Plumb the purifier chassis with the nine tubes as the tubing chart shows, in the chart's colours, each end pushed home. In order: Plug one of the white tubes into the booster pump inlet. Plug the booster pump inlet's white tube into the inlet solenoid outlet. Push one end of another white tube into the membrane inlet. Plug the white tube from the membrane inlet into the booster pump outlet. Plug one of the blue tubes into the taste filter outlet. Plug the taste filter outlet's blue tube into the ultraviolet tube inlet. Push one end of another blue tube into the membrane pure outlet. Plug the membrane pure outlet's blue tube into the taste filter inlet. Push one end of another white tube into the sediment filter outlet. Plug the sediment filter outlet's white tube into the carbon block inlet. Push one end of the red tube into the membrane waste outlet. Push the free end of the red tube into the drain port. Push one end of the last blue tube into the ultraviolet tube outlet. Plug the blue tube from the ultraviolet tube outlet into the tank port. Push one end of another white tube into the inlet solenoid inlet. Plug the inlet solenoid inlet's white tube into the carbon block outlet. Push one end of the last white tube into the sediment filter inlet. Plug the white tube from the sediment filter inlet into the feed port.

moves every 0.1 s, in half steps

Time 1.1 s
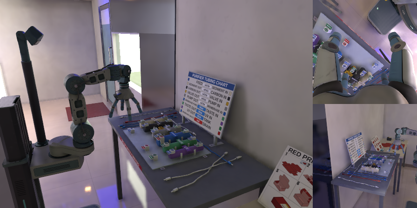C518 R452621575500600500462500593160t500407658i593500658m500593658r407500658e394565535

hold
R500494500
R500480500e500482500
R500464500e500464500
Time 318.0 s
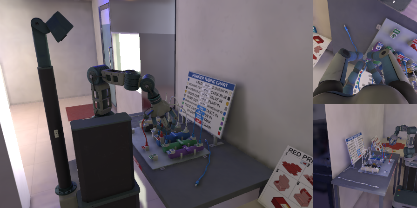C518 R516621514536593507490496599023t500479657i521500658m500521657r480500657e429555539

R598554456478464502500
R599562469474468505500
R593568484465476516500
R584570495455484527500
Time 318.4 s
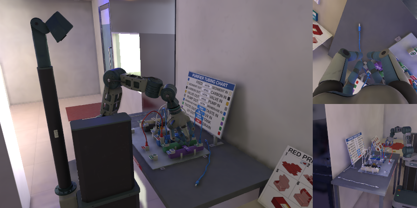C518 R537634505528596498466512593023t500479657i521500658m500521657r480500657e452558531

R571566507450490533500
R557562513449496535500
R546560514451500536500
R538562513455502536500
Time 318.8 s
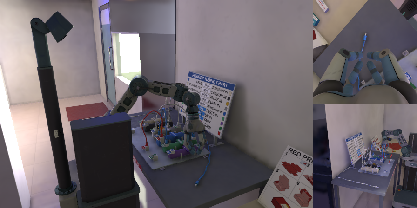C518 R549648505504594466455532583023t500479657i521500658m500521657r480500657e481571539

R533564509458502535500
R523566501465504529500
R515568495474504522500
R505556493484502513500e557546504
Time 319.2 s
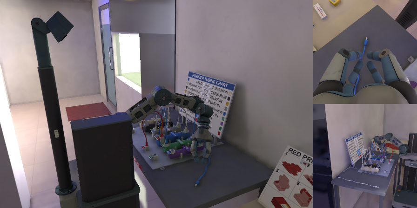C518 R555662504484581444449541575023t500479657i521500658m500521657r480500657e507587544

R501536492491502507500e529522497
R500518496e512506496
hold
hold
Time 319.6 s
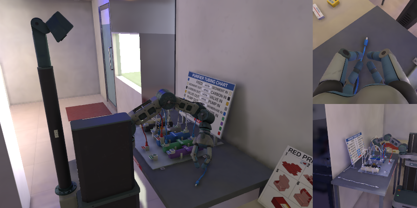C518 R555667503481578441448543574023t500479657i521500658m500521657r480500657e511590543

hold
R498500495
R495502487
R489504474499502497500e493480484
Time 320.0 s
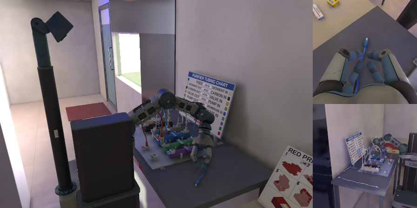C518 R554667502481578441448543574023t500479657i521500658m500521657r480500657e511589543

R487508462
R486510455501504498500
R484512455501504498500
R484518459501504498500
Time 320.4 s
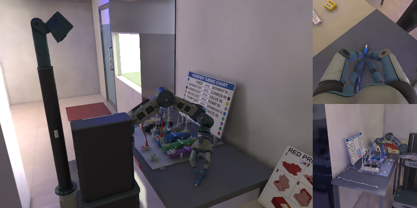C518 R551669493480579441450544575023t500479657i521500658m500521657r480500657e509585538

R487522464
R492524477
R496522490
R500518496
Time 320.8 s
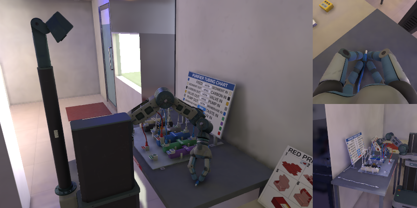C518 R549674487480579442451544576023t500479657i521500658m500521657r480500657e509586535

R499510497
R500504500
Rr499500500
Rm500501501
Rr498500501
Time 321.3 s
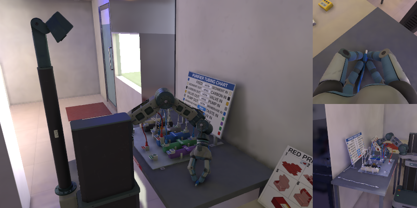C518 R549676487480579442452544576021t500479657i521500658m500519657r481500657e510586535

Rt500505500i495500500m500497501r503500501
R500504500
Ri495500500m500496501r504500501
R499506497t500505500i494500499m500496500r504500500
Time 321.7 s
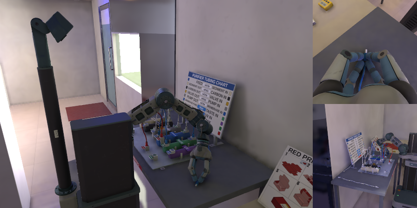C518 R549676487480579442451544576013t500484657i517500658m500516657r484500657e510586535

R499506497t500505500i495500500m500496500r505500500
R499508497t500505500i495500500m500496500r505500500
Rt500505500i495500500m500495500r501500500
Rt500505500i495500500m500501500r499500500
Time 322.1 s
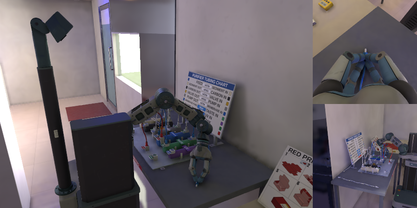C518 R549676487481579442452544576006t500488658i512500658m500514658r486500658e510586535

Rt500506500i494500500
Rt500507499i493500499
Rt500506497i492500496m500495498r506500498
Rt500509495i488500493m500490496r510500496
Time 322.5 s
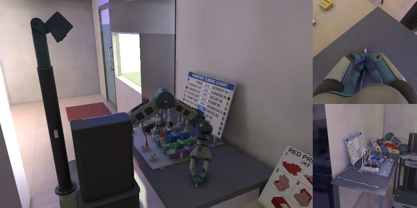C518 R549676487480579442452544576005t500490660i511500660m500514657r486500657e510586535

hold
hold
hold
hold
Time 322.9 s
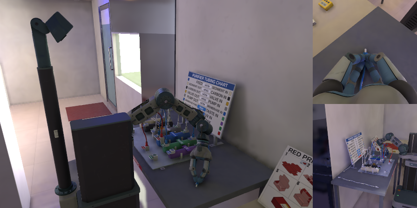C518 R549676487481579442452544576004t500490659i510500659m500513657r487500658e510586535

R501492498
R507474499
R524444499
R543422500499496497500
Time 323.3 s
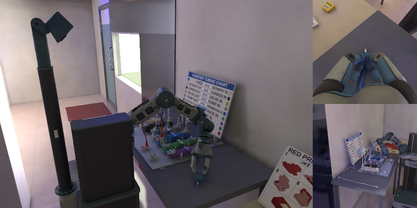C518 R552670487480579442451544576004t500491659i510500659m500513658r487500658e510585534

R559416498502482490500
R567416495503468482500e469446485
R566420492508456475500
R563430489513448469500
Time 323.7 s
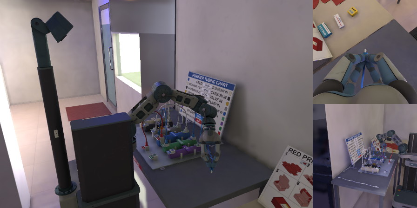C518 R566653486502582442442548566004t500491659i510500659m500513658r487500658e504574531

R561434488520442467500
R557432487525442469500
R560428479530444473500
R561424473534450481500
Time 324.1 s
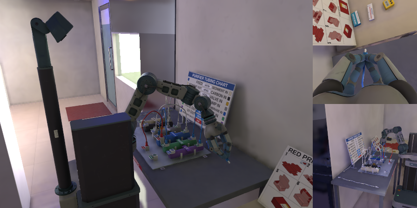C518 R580638484540585466429552547004t500491659i510500659m500513658r487500658e488562520

R554412462532464491500
R545404449528482501500
R525402439523504507500
R504404432521522511500
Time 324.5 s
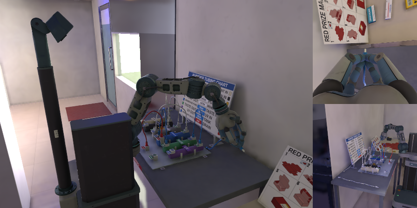C518 R590618474544589488424544547004t500491659i510500659m500513658r487500658e492562504

R482410434520538510500
R462422439519548512500
R440440467520554510500
R424462495521558511500
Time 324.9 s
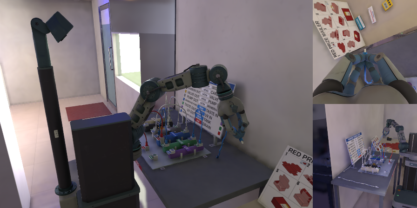C518 R582602463534593488441531575004t500491659i510500659m500513658r487500658e495563495

R419486534522560509500
R426506560524560505500
R434518577526558504500
R439518581530558501500
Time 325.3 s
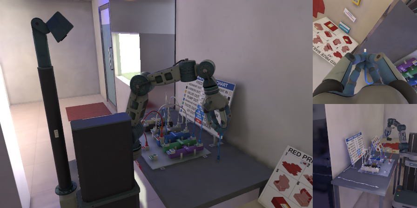C518 R566601474526596492478514596004t500491659i510500659m500513658r487500658e483557501

R443516581531558498500
R446516586535556495500
R446516586535556488500
R446518584535556484500
